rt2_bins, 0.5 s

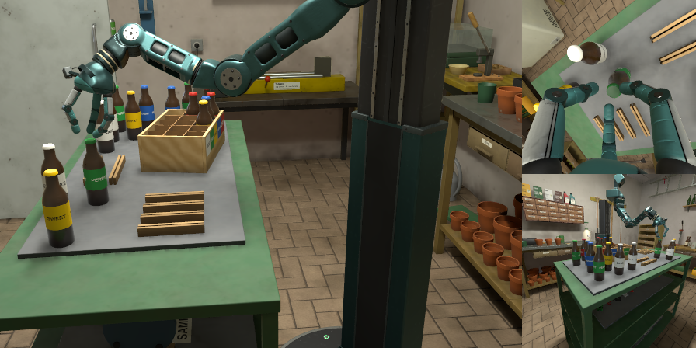R 572 -386 1066, 29 -1 -96, -96 5 -29, 37, tips 0 -27 152, 23 13 152, -22 13 153. Base. Camera 1006 855 1422, -57 -74 -36, -79 62 -1

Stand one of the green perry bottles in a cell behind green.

0 128 128 108 126 127 128 221 128 137 129 121 124 129 132 125 128 128 128 128
